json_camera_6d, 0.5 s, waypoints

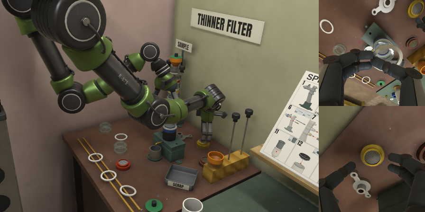R 199 134 1284, -5 91 42, -2 42 -91, 61, tips 0 -40 138, 12 38 139, -12 38 139. L 19 12 1163, -6 90 42, 93 20 -29, 0, tips 0 7 129, 12 -6 131, -12 -6 130. Base. Camera 695, 5 -91 -42
{"right": {"position": [0.199, 0.134, 1.284], "rotation": [0.998, 0.055, 0.005, -0.019, 0.422, -0.907], "gripper": 0.061, "thumb": [0.000, -0.040, 0.138], "index": [0.012, 0.038, 0.139], "middle": [-0.012, 0.038, 0.139]}, "left": {"position": [0.019, 0.012, 1.163], "rotation": [0.350, -0.378, 0.857, 0.935, 0.200, -0.294], "gripper": 0.000, "thumb": [0.000, 0.007, 0.129], "index": [0.012, -0.006, 0.131], "middle": [-0.012, -0.006, 0.130]}, "base": [0.000, 0.000, 0.000]}

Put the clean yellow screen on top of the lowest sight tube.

{"right": {"position": [0.198, 0.134, 1.284], "rotation": [0.999, 0.050, 0.010, -0.012, 0.423, -0.906], "gripper": 0.062, "thumb": [0.000, -0.039, 0.140], "index": [0.012, 0.038, 0.140], "middle": [-0.012, 0.038, 0.140]}, "left": {"position": [0.022, 0.019, 1.159], "rotation": [0.353, -0.376, 0.857, 0.934, 0.191, -0.301], "gripper": 0.000, "thumb": [0.000, 0.003, 0.126], "index": [0.012, -0.002, 0.128], "middle": [-0.012, -0.003, 0.128]}, "base": [0.000, 0.000, 0.000]}
